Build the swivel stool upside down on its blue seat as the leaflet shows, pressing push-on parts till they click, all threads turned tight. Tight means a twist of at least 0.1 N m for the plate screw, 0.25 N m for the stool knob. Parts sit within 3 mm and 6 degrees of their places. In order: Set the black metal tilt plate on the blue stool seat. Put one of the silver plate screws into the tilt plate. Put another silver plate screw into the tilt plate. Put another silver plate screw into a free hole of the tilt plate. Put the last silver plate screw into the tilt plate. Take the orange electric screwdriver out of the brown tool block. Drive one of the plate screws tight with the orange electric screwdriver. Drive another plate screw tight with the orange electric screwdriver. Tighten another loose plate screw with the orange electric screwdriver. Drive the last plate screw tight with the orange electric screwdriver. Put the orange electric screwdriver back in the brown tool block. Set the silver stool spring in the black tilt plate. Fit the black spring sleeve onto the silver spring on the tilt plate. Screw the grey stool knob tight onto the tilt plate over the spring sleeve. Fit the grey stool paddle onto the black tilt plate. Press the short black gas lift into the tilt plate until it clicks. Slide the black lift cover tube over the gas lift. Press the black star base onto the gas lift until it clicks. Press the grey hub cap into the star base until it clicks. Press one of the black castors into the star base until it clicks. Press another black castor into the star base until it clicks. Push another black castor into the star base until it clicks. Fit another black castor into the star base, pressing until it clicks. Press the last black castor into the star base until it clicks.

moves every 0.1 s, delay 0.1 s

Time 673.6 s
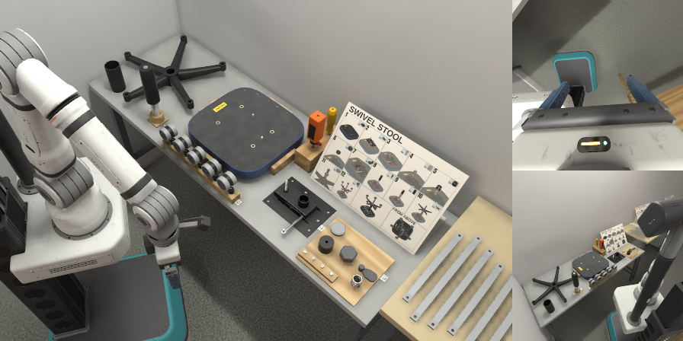C551 R451745378500600500526500403110e389634422

hold
B504500504
B514500513
B526501527
B537501541
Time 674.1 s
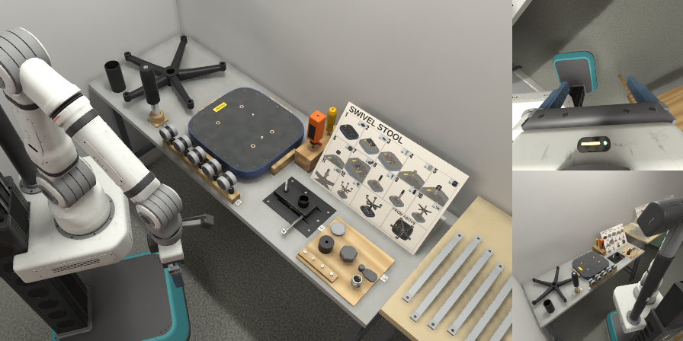C551 R454745380501600500526500404110e391634423

R501500501 B543501550
B544502555
R501500501 B539502554
B529502547
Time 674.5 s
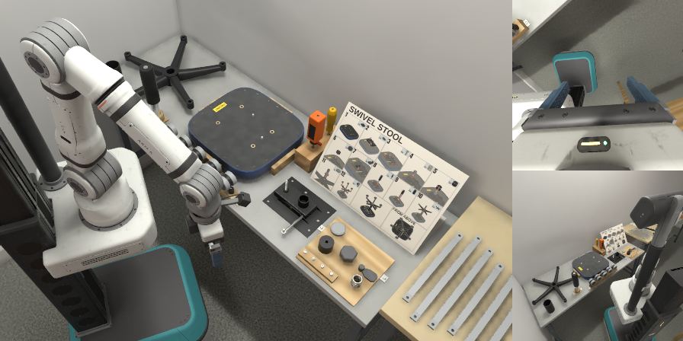C551 R475745394500600500535500406110e406634430

B516502531
B507504522
B506505527
B509505542
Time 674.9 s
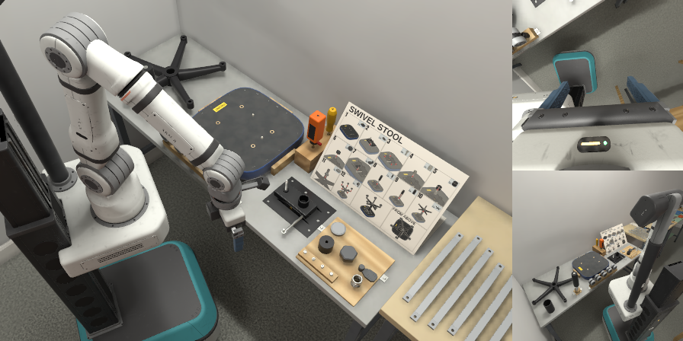C551 R483745402501600500542500409110e414634434

B514505558
B516505571
B519506580
B517505582
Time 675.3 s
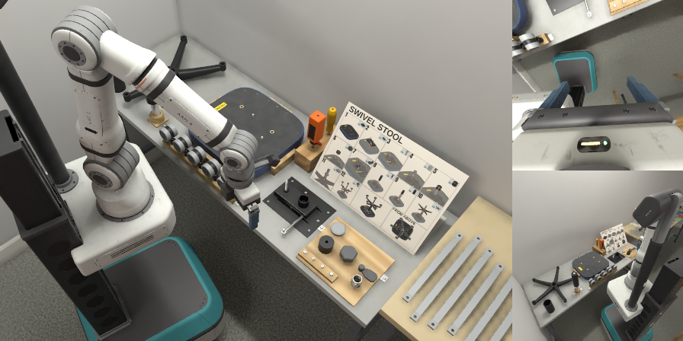C551 R491745418501600500554500416110e418634440

B516505580
B513506569
B509506554
B503506533
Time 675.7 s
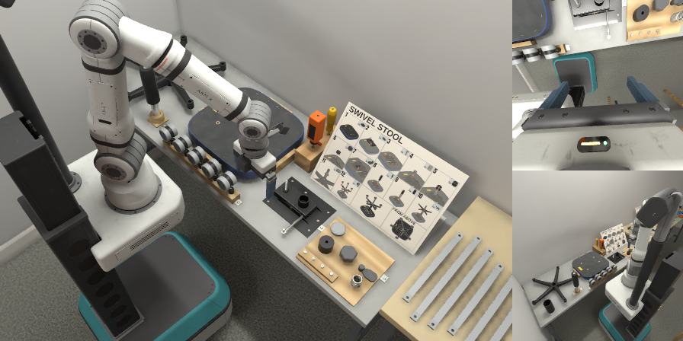C551 R499745440500600500568500426110e423634448

R499500498
hold
R500500498
hold
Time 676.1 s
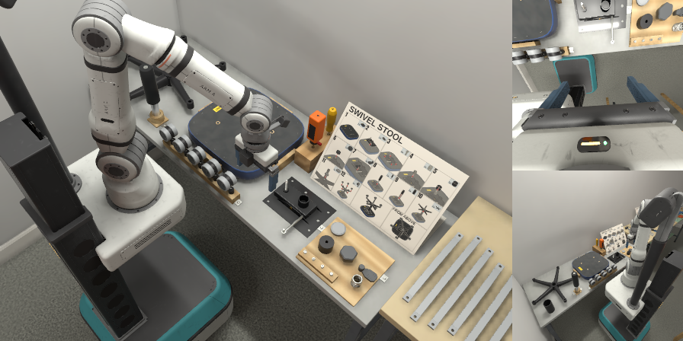C551 R500745443500600500570500429110e424634450

R500500500
hold
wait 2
R504491503500497500500 B500500500
R509484507500493500478
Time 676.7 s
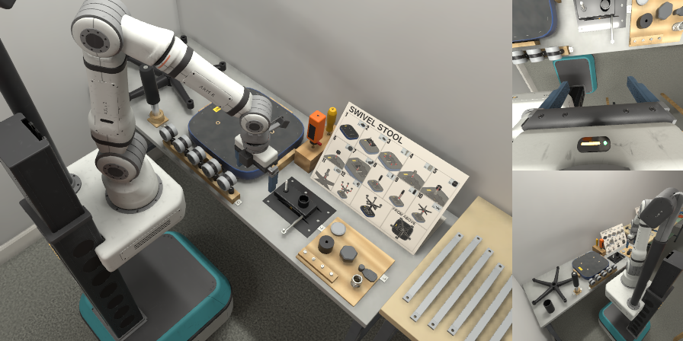C551 R499745442500600500570500429110e424634450

R520487516500487500500
R530501523500481500500
R535521527500473500500
R534537527500467500500
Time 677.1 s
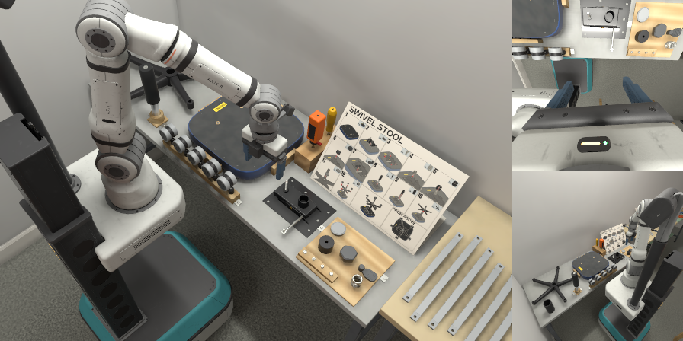C551 R507741448501600500581500441089e428634450

R530546524501462500500
R527550521501460500500
R524552519501460500500
R522553518500460500500
